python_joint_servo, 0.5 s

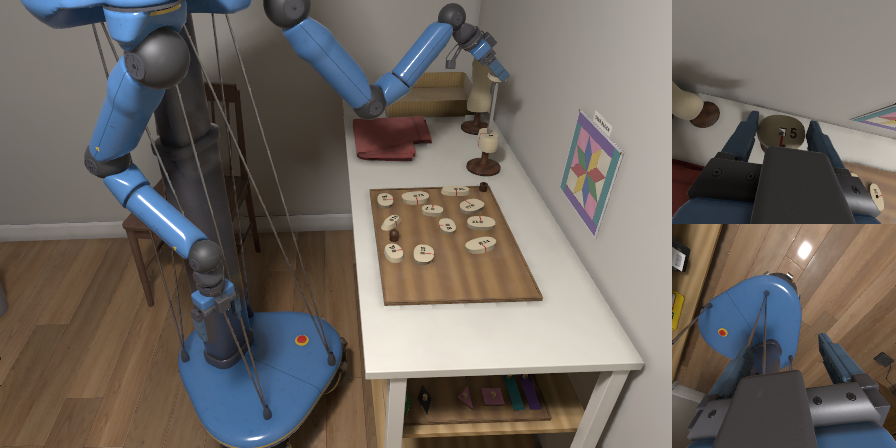R joints 2 -48 108 0 -60 14, 92 -216 692, 0 0 -100, -27 -96 0, 94. L joints 51 31 104 12 -92 -12, 504 670 1126, 58 39 -71, 56 -83 0, 69. Torso joints 712. Base. Camera 835 -899 1683, -40 71 -58, 88 48 -3
right.servo_j([0.034, -0.838, 1.885, 0.001, -1.048, 0.237])
right.gripper.move(0.094)
left.servo_j([0.895, 0.545, 1.817, 0.210, -1.603, -0.210])
left.gripper.move(0.069)
torso.move(0.712)
base.move(0.000, 0.000, 0.000)

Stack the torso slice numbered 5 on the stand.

right.servo_j([0.032, -0.838, 1.885, 0.001, -1.049, 0.239])
left.servo_j([0.895, 0.497, 1.789, 0.212, -1.527, -0.229])
left.gripper.move(0.067)
